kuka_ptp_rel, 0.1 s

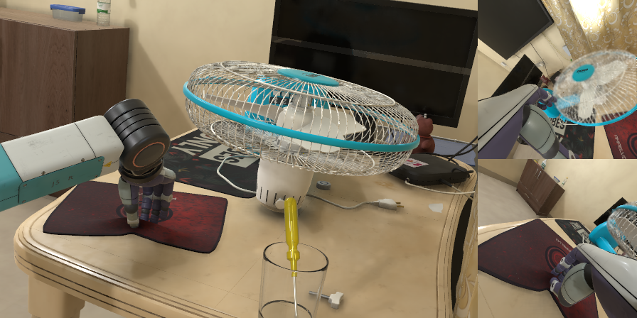R joints 23 46 -14 100 81 -71 -49, 505 -248 17, 6 11 -99, 43 89 12, 0, tips 17 44 118, 22 61 123, 4 58 122, -13 56 120, -27 57 107. L joints 121 12 -88 81 -104 87 -110, 604 -63 382, 0 0 -100, -100 0 0, 93, tips 15 10 122, 21 -103 119, 4 -105 123, -13 -106 119, -28 -102 98. Torso joints 289. Camera 267 -1095 402, 41 86 -29, 91 -40 12

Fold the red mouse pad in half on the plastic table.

R: PTP_REL {A1 0.27, A2 0.03, A3 -0.27, A4 0.19, A5 -0.40, A6 -0.18, A7 0.46}
R: GRIP(0.0)
